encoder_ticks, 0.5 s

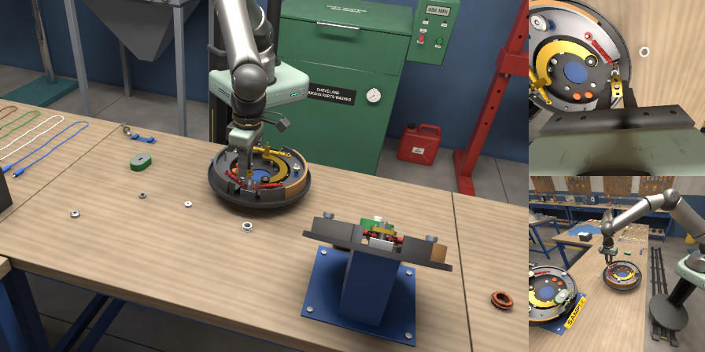R joints 55 50 32 75 -28 62 -56, 543 -375 919, 0 0 -100, 59 -81 0, 18. Torso joints 512. Base. Camera 1275 -892 1507, -65 51 -56, 58 81 7
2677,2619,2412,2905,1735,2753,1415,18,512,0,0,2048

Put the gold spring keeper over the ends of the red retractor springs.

2665,2622,2417,2900,1730,2757,1401,0,512,0,0,2048
